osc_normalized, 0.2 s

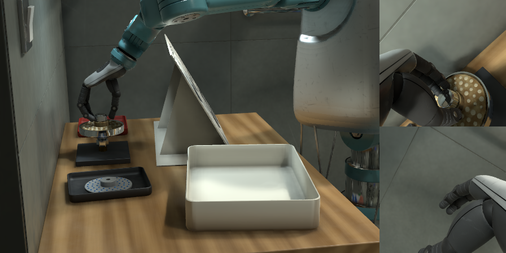R 401 -229 50, 54 2 -84, 78 -38 50, 70, tips 15 4 125, 21 89 125, 4 90 125. L 413 539 108, -1 -1 -100, -55 -84 1, 33, tips 16 -23 124, 21 -71 126, 4 -71 125. Base. Camera -837 1308 465, 74 -62 -26, -65 -76 -2

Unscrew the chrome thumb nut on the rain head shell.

[0.000, 0.000, 0.000, 0.000, 0.000, 0.000, -0.45, 0.000, 0.000, 0.000, 0.000, 0.000, 0.000, 0.000, 0.000, 0.000, -0.009, -0.003, -0.001, 0.008, -0.006, -0.575, 0.30, -0.007, 0.002, 0.000, 0.000, 0.000, 0.000, 0.000, 0.000, 0.000, 0.000, 0.000, 0.000]
